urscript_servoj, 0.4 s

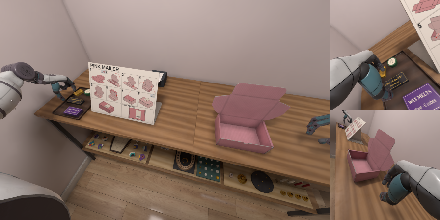R joints 20 61 12 94 98 -75 -46, 599 -545 150, 6 19 -98, 70 69 18, 28, tips 21 34 153, 30 82 155, 6 82 155. L joints 21 67 6 75 78 -58 -20, 621 780 80, 0 0 -100, -100 2 0, 50, tips 21 -10 154, 21 -105 155, 8 -54 93. Torso joints 516. Base. Head 14 49. Camera 165 19 636, 64 16 -75, 25 -97 0
servoj([0.3559, 1.0565, 0.2030, 1.6373, 1.7096, -1.3062, -0.7960]) # right
rq_move(196) # right
set_thumb([0.021, 0.034, 0.153]) # right
set_index([0.030, 0.082, 0.155]) # right
set_middle([0.006, 0.082, 0.155]) # right
servoj([0.3645, 1.1679, 0.1059, 1.3173, 1.3540, -1.0038, -0.3509]) # left
rq_move(149) # left
set_thumb([0.021, -0.010, 0.154]) # left
set_index([0.021, -0.105, 0.155]) # left
set_middle([0.008, -0.054, 0.093]) # left
set_torso([0.516])
set_base([0.000, 0.000, 0.0000])
set_head([0.2502, 0.8512])

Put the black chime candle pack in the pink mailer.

servoj([0.3537, 1.0565, 0.2055, 1.6375, 1.7105, -1.3064, -0.7970]) # right
rq_move(195) # right
set_thumb([0.022, 0.034, 0.153]) # right
set_middle([0.006, 0.083, 0.155]) # right
servoj([0.3528, 1.1091, 0.0757, 1.3028, 1.3096, -0.9427, -0.3541]) # left
rq_move(183) # left
set_thumb([0.021, -0.021, 0.154]) # left
set_index([0.021, -0.093, 0.155]) # left
set_middle([0.008, -0.054, 0.092]) # left
